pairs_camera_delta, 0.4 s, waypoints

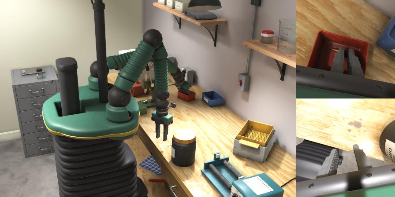R 74 212 1887, 0 91 42, 78 26 -57, 37. L 292 -28 2490, 41 57 71, 69 31 -66, 10. Base. Camera 1964, 0 -91 -42

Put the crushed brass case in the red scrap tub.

R: position x=+0 y=+0 z=+0 | L: position x=+0 y=+3 z=+2 rotation rx=-0.1 ry=-0.1 rz=+0.0 grip=+15 | base forward=+0 left=+0 turn_left=+0.0
